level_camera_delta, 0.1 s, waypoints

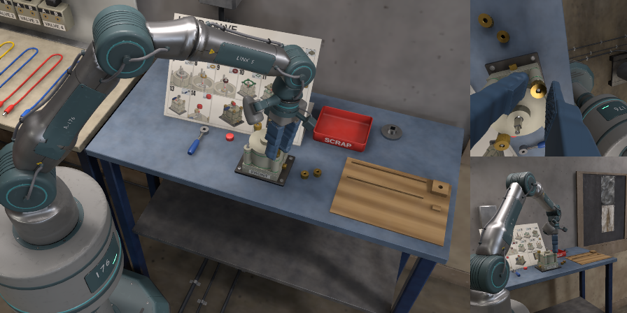R 87 938 853, -15 98 -13, -75 -20 -63, 29. Base. Camera 1055, -1 75 67, 100 1 0

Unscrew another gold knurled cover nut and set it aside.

R496500510500586501500 B500500500
